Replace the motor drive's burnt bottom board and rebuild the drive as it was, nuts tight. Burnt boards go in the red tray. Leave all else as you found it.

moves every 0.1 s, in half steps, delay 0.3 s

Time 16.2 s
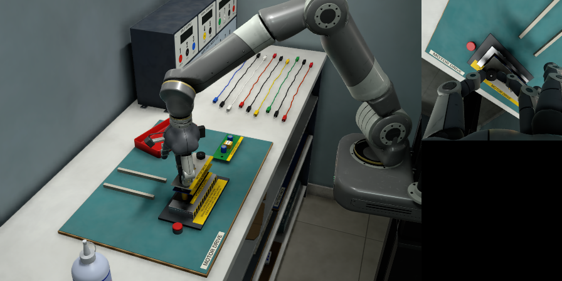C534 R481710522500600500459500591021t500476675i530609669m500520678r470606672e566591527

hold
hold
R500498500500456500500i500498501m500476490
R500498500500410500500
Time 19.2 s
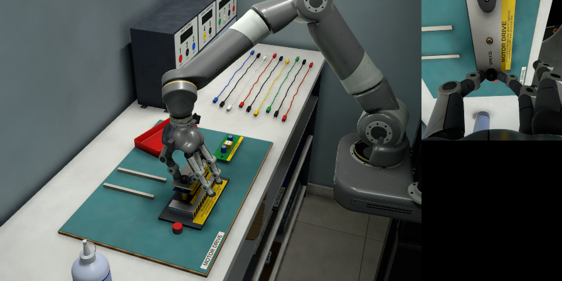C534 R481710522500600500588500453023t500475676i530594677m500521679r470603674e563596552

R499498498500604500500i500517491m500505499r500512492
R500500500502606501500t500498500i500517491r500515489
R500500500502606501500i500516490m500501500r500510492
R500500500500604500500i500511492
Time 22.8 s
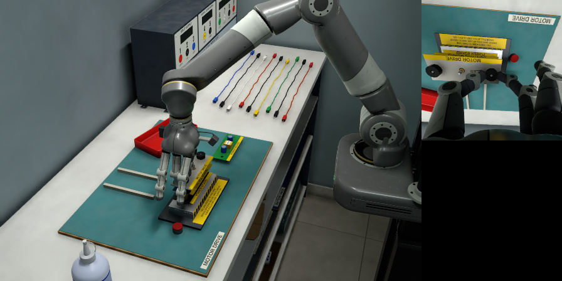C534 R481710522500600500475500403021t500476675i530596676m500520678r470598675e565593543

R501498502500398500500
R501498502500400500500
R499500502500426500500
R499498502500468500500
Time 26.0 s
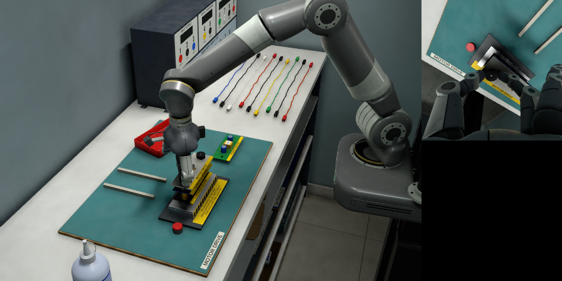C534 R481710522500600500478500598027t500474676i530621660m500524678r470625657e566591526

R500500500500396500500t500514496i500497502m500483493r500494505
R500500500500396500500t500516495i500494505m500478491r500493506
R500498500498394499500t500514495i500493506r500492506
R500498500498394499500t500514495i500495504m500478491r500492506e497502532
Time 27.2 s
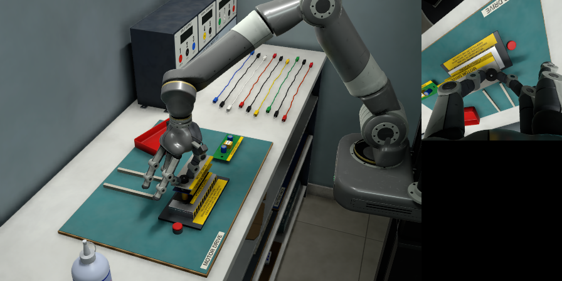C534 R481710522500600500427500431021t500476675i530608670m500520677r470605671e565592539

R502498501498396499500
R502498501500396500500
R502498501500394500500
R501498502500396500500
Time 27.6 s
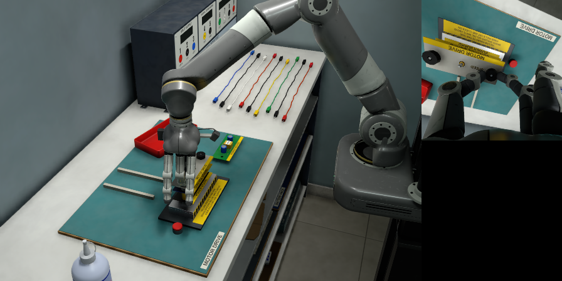C534 R481710522500600500499500400021t500476675i530603673m500520677r470596676e565593544

R501500502500398500500
R501498502500416500500
R499498502500456500500
hold
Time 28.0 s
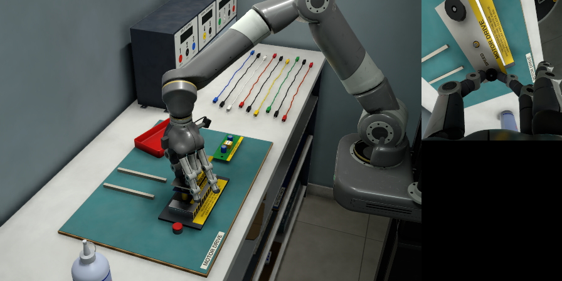C534 R481710522500600500579500438021t500476675i530603673m500520677r470595676e564595551

hold
Rt500512496m500482493
R500498500500510500500t500505499i500502499m500492498
R500498500500546500500t500499500i500501500m500501500
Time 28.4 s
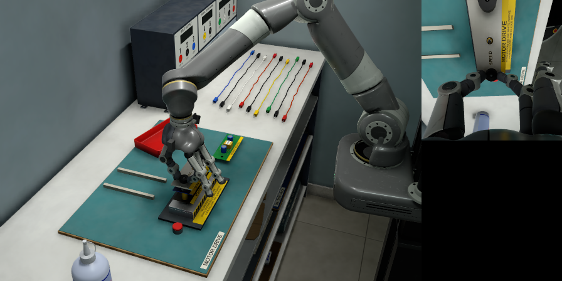C534 R481710522500600500589500455021t500476675i530603673m500520677r470595676e563596553

R500496500500584500500t500498500m500501500
R500496500502602501500t500497500m500502500
R500498500502606501500t500497499i500499501m500502499
R500500500500604500500i500501499m500502499r500504498
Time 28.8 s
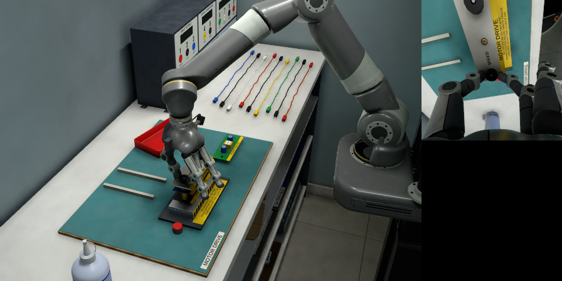C534 R481710522500600500575500434024t500475676i530604673m500522678r470595676e564595552

R500500500500604500500t500499500i500502499
R500498500500604500500t500499500i500510493m500502500r500514492
R500498500500604500500t500499501i500513491m500502501r500517490
R500500500500604500500i500508494r500518488
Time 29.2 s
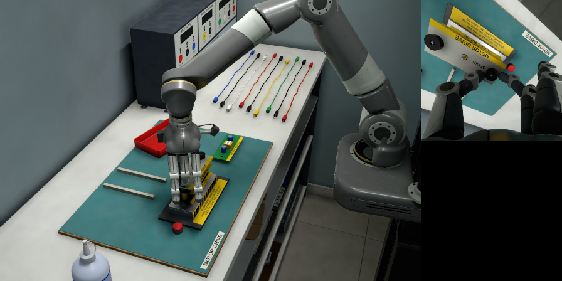C534 R481709522500600500504500400030t500472675i530603673m500525677r470597676e564593545

R499500502500606500500i500513489r500514490
R500500500500606500500t500499500m500501500r500511492
R500500500502604501500i500510492r500507494
R500500500502604501500
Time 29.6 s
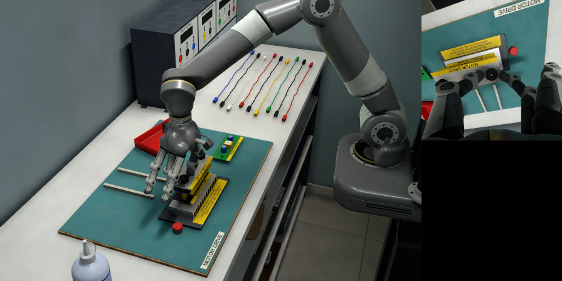C534 R481709522501600500430500429033t500471676i530613667m500527678r470615665e565592540

R500500500500604500500i500507494r500502498
R501500502500604500500i500504496
R501500502499604502500
R500500500499604502500i500502498e504498485
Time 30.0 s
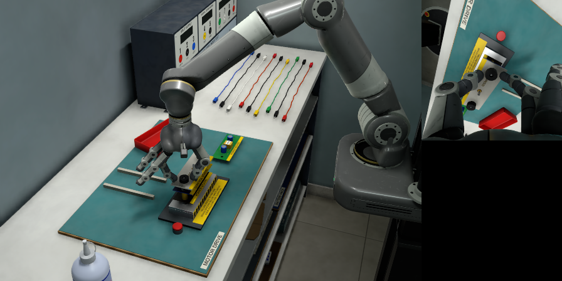C534 R481709522500600500400500503034t500470676i530622660m500528678r470623658e565592534

R500502500500604500500t500505500i500503497m500496500
R500502500500604500500
R500502500502590501500i500503497m500496500
R502500501502550501500t500499500m500496500
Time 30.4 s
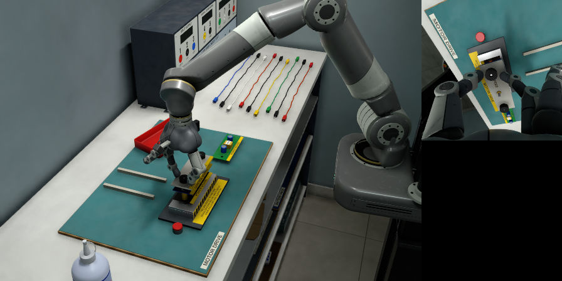C534 R481709522500600500433500574034t500470676i530621660m500528678r470625657e566591530

R500500500500500500500m500496500
R499500502500446500500t500501500m500499500
R500500500500410500500t500508498i500502498m500491497r500496503
R500500500500396500500t500514496i500498502m500483493r500493506
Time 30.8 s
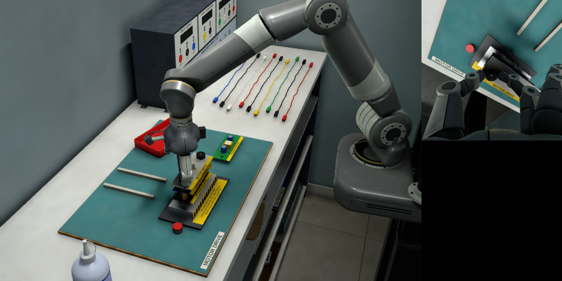C534 R481710522500600500479500598026t500473676i530621660m500523678r470625657e566591526

R500500500500396500500t500516495i500494505m500478491r500493506
R500500500500396500500i500492506r500492506
R500498500501394498500t500515494i500492506m500478491r500492506
R500498500501394498500t500515495i500494504r500492505
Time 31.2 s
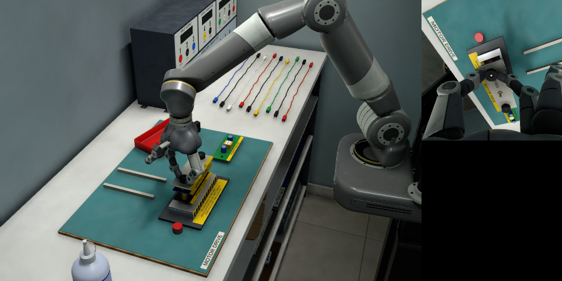C534 R481710522500600500416500555023t500475676i530618663m500521677r470619661e566591531

R500500500498396499500i500494504r500492505
R500498500498396499500i500495503r500492505
R500498500500394500500i500495503r500492505
R501500498500396500500i500496503r500492505
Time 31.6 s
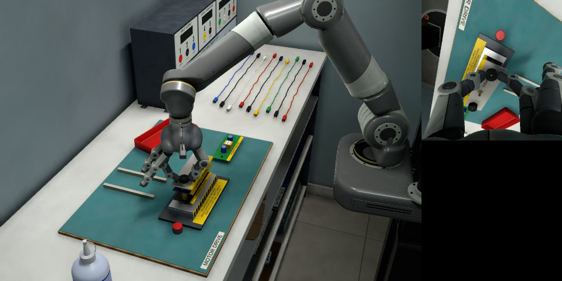C534 R481710522500600501401500486022t500475676i530610669m500521677r470611667e565592535

R501498498500396500500i500496502r500491504
R500498500501394498500i500498501r500492504
R502500501501396498500i500501499
R502500501500396500500i500498501
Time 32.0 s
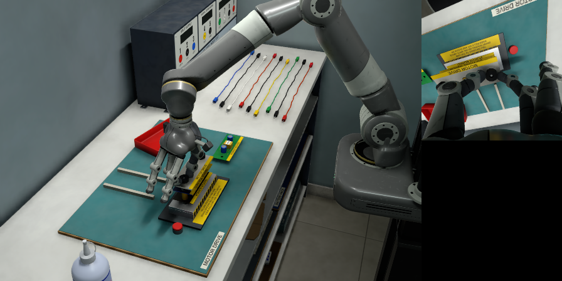C534 R481710522500600500442500419022t500475676i530605672m500521677r470602673e565592540

R502498501500396500500
R502498501500396500500e495510534
R502500501500396500500
R501500502498398499500
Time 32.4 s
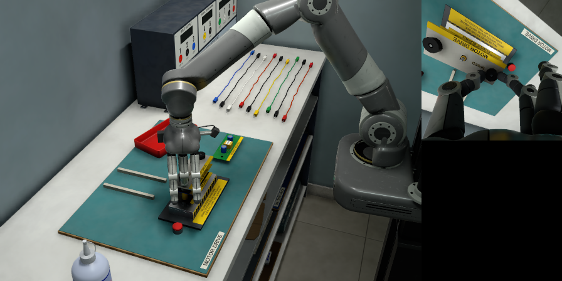C534 R481710522500600501530501404022t500476676i530602673m500521677r470595676e564594546

R501498502501416498500
R502498501500456500500
hold
R502500501500500500500
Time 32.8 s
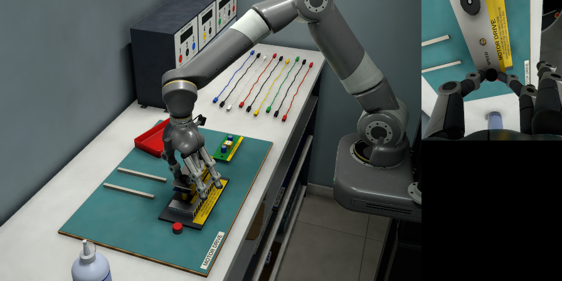C534 R481710522500600500583500444022t500476676i530601674m500521677r470595676e564596552

hold
Rt500509497i500499500m500486495
Rt500502500i500499500m500498500
R499498502500518500500t500499500i500501500m500501500
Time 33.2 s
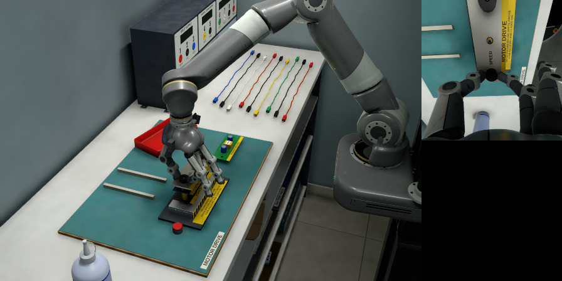C534 R481710522500600500589500455022t500475676i530601674m500521677r470595676e563596554

R500498500500560500500t500497500i500501500m500502500
R500496500500592500500t500496500m500503500
R500496500500602500500
R500498500500604500500i500509495m500503500r500511494
R500500500500606500500i500516489r500519489
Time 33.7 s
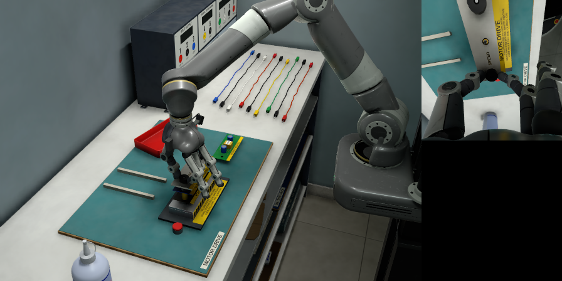C534 R481710522500600500577500437026t500474676i530602674m500523678r470595676e564595552

R498500499502606501500i500515489m500502500r500520488
R498500499502604501500i500509493r500518488
R500500500500604500500i500508494r500511492
R500498500500604500500r500508494
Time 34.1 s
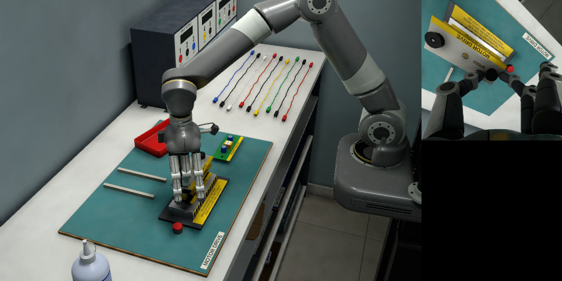C534 R481709522500600500497500400032t500471676i530611668m500526678r470608669e565593544

R500498500500604500500r500504496
R500500500500604500500i500505496
R499500502500604500500i500505495r500501499
R499500502502604501500i500505495
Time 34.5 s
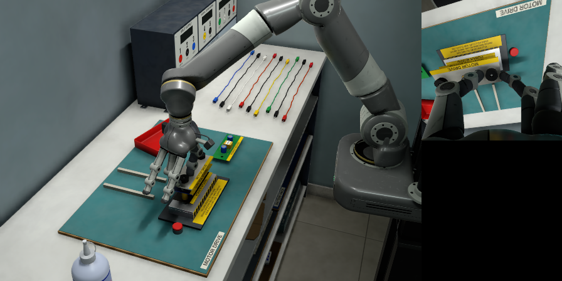C534 R481709522500600500433501426033t500471676i530617664m500527678r470622659e565592540

R502500501502604501500i500505496
R502500499499606502500i500503497
R500500500499604502500i500505496
R499500502500604500500t500502500m500499500
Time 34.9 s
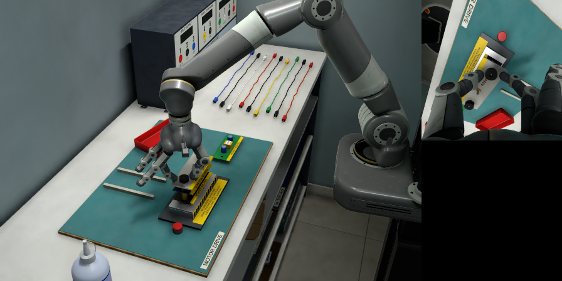C534 R481709522501600501400501508033t500471676i530619662m500527678r470625657e565592534

R500502500500604500500t500506500m500495500
R500504500500604500500
R502502501500580500500t500506500m500495500
R500500500502536501500t500500499m500495500
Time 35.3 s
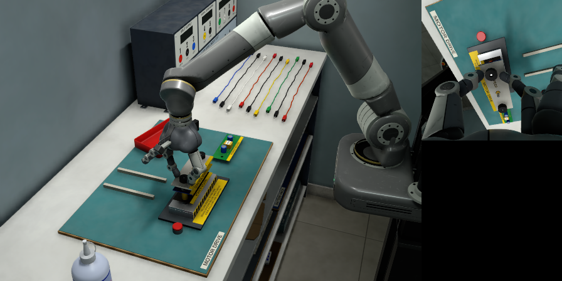C534 R481709522500600500430500572033t500471676i530624657m500527678r470624657e566591530

R499500502502482501500t500506498i500498502m500493498r500498501
R499500502500432500500t500512496i500494505m500484494r500493506
R500500500498404499500t500517494i500493506m500478491r500493506
R498500499500396500500i500493506r500492506
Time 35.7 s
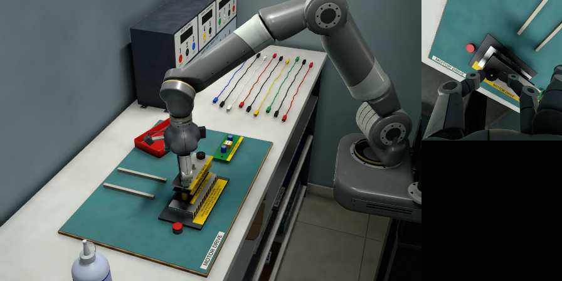C534 R481710522500600500478500597025t500474676i530625657m500522678r470624657e566591526

R498498499500394500500t500517494i500492506m500478491r500492506
R500498500500394500500i500492506r500492506
R500498500500394500500i500492506r500492505
R500498500498396499500t500516494i500492505r500492505
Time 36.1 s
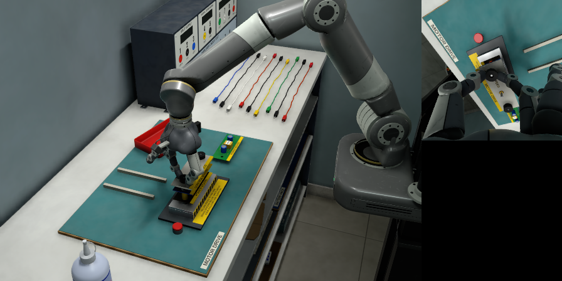C534 R481710522500600500425500566021t500476676i530619662m500521678r470617663e566591530

R498498499499396498500r500492505
R500498500500396500500i500497502r500492505
R500498500500396500500i500496502r500492504
R500498500500394500500
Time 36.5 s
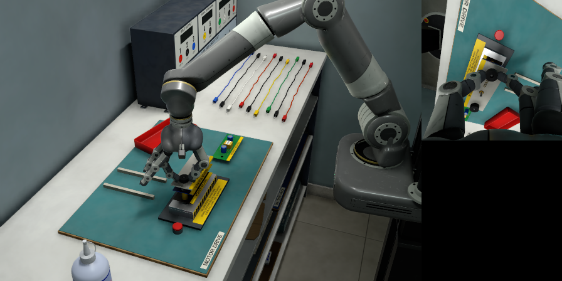C534 R481710522500600500402500480021t500477676i530607671m500521678r470606671e565592536

R500498500500394500500
R501498498500396500500i500497502r500497501e496508530
R501498498501396498500i500496502
R502498501501396498500
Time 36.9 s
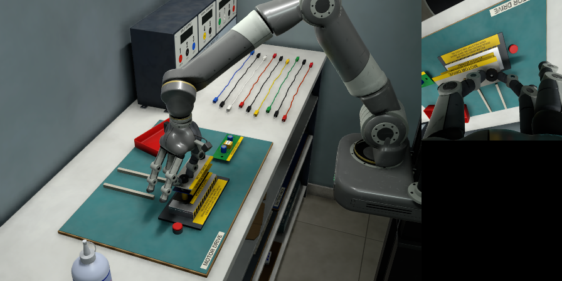C534 R481710522500600500448500415021t500477676i530602673m500521678r470597675e565592542

R502498501500396500500i500499500
R502498501500396500500i500499500
R502496501500396500500i500498501
R502494501500398500500
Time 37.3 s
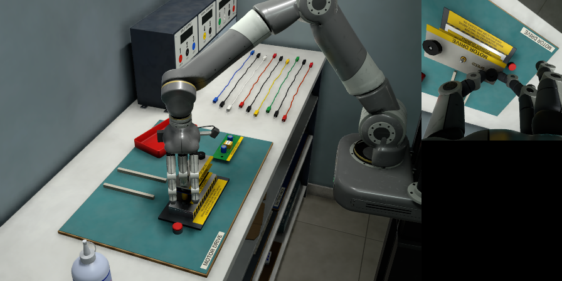C534 R481710522500600500516500401021t500477676i530599675m500521678r470595676e564594547

R502494501500426500500i500497501
R502494501500470500500
hold
R502494501500500500500
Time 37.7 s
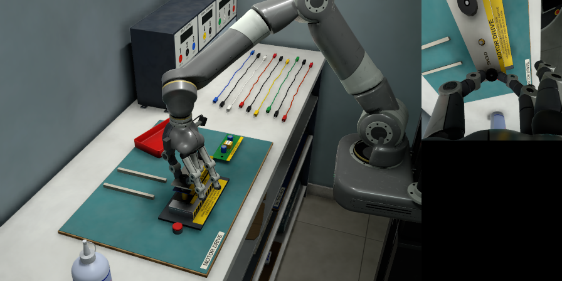C534 R481710522500600500582500443021t500477676i530597676m500521678r470595676e564596552

hold
R502498501
hold
R502498501
hold
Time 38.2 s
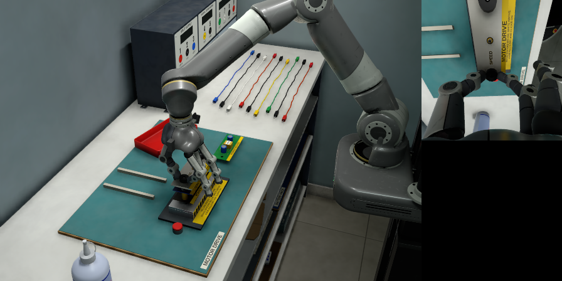C534 R481710522500600500589500455021t500477676i530595676m500521678r470595676e563596553

hold
R502496501t500509497m500487495
R502496501500508500500t500501500m500499500
R502496501500546500500t500499500m500501500
R502496501500586500500t500498500m500502500
R500498500500602500500t500496500m500503500
R500500500500604500500m500504500
